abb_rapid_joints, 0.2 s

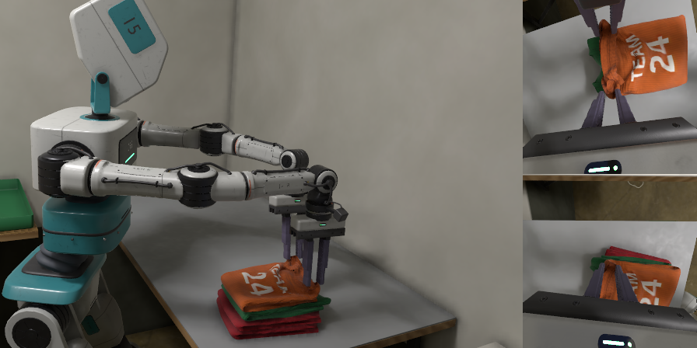R joints 89 8 -85 31 82 -92 -88, 650 -176 125, 3 -4 -100, -93 -36 -1, 26. L joints 91 -4 -91 39 96 -81 -26, 607 -34 127, 7 -16 -98, -93 -36 0, 25. Torso joints 351. Base. Camera 469 -1398 725, 2 96 -27, 100 0 8
T_ROB_R: MoveAbsJ [89.4,7.6,-84.9,30.5,82.5,-91.7,-88.3], vmax, fine, tool0;
T_ROB_R: g_MoveTo 25.5;
T_ROB_L: MoveAbsJ [91.1,-4.1,-91.0,39.2,95.7,-81.0,-26.1], vmax, fine, tool0;
T_ROB_L: g_MoveTo 25.4;
Set_torso [350.6];
Set_base [0.0,0.0,0.0];

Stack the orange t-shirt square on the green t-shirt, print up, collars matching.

T_ROB_R: MoveAbsJ [89.5,9.2,-84.5,33.8,82.1,-90.2,-86.6], vmax, fine, tool0;
T_ROB_R: g_MoveTo 27.4;
T_ROB_L: MoveAbsJ [91.6,-3.4,-91.6,41.3,94.3,-79.9,-24.2], vmax, fine, tool0;
T_ROB_L: g_MoveTo 27.8;
Set_base [0.0,0.1,0.0];
